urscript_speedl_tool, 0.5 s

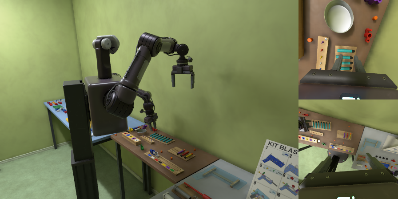R 186 254 1239, 0 100 0, 82 0 -58, 110. L -2 669 1601, 14 98 13, 69 -19 69, 35. Base. Camera 741, -1 26 97, 100 5 0

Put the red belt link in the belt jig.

speedl(in_tool([0.000, 0.000, 0.000, 0.00, 0.00, 0.00]), a=5) # right
rq_move(0) # right
speedl(in_tool([0.140, 0.127, 0.034, -0.10, -0.07, -0.09]), a=5) # left
rq_move(174) # left
set_base([0.000, 0.000, 0.000])
